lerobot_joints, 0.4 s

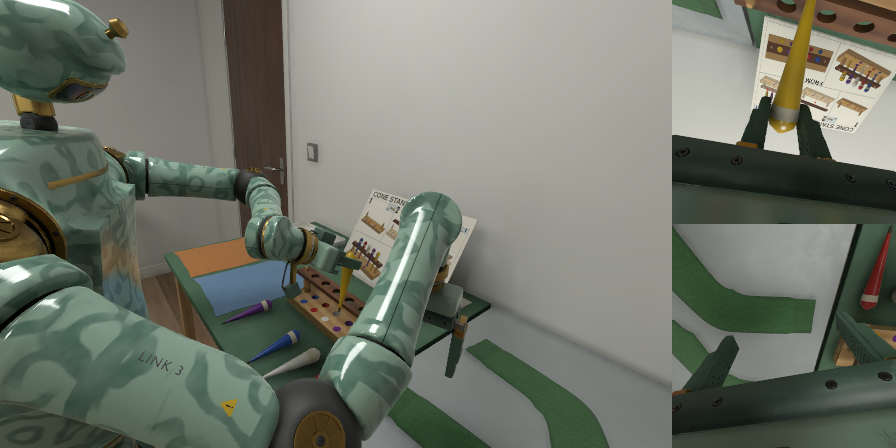R joints 66 28 -41 88 164 164 111, 539 -229 172, -2 0 -100, -56 83 1, 110. L joints 89 8 -96 105 73 -138 158, 543 14 217, 86 22 -46, -25 97 1, 29. Torso joints 316. Base. Camera 264 -565 520, 37 87 -32, 92 -38 2
{"right_j1.pos": 65.6, "right_j2.pos": 28.5, "right_j3.pos": -40.6, "right_j4.pos": 87.7, "right_j5.pos": 163.7, "right_j6.pos": 163.7, "right_j7.pos": 110.6, "right_grip.pos": 100, "left_j1.pos": 89.0, "left_j2.pos": 7.7, "left_j3.pos": -96.4, "left_j4.pos": 105.3, "left_j5.pos": 72.8, "left_j6.pos": -138.0, "left_j7.pos": 157.6, "left_grip.pos": 27, "t1.pos": 316.0, "forward.pos": 0.0, "left.pos": 0.0, "turn_left.pos": 0.0}

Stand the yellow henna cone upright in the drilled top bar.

{"right_j1.pos": 65.6, "right_j2.pos": 28.4, "right_j3.pos": -40.5, "right_j4.pos": 87.7, "right_j5.pos": 163.7, "right_j6.pos": 163.7, "right_j7.pos": 110.6, "right_grip.pos": 100, "left_j1.pos": 89.6, "left_j2.pos": 4.1, "left_j3.pos": -101.2, "left_j4.pos": 97.3, "left_j5.pos": 59.5, "left_j6.pos": -133.0, "left_j7.pos": 155.0, "left_grip.pos": 24, "t1.pos": 316.1, "forward.pos": -0.1, "left.pos": 0.1, "turn_left.pos": 0.0}
